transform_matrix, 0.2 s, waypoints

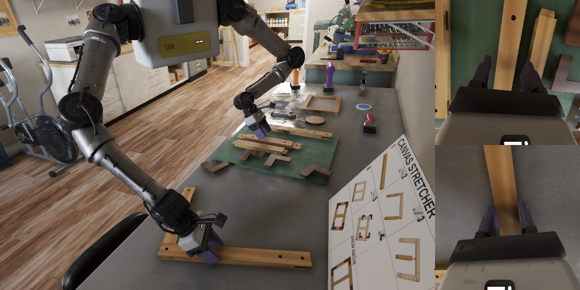R 603 -229 24, 35 43 -83, 77 -64 0, 39. L 212 273 56, 49 28 -83, 50 -87 0, 57. Camera 1041 -434 615, -76 42 -49, 52 85 -8
right matrix: 0.534 0.769 0.352 0.603 0.639 -0.640 0.427 -0.229 0.553 -0.003 -0.833 0.024; gripper: 0.039
left matrix: 0.717 0.499 0.487 0.212 0.414 -0.867 0.279 0.273 0.561 0.002 -0.828 0.056; gripper: 0.057

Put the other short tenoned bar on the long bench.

right matrix: 0.533 0.768 0.354 0.603 0.637 -0.640 0.430 -0.229 0.557 -0.004 -0.831 0.024; gripper: 0.000
left matrix: 0.718 0.498 0.486 0.211 0.414 -0.867 0.278 0.272 0.560 0.002 -0.828 0.036
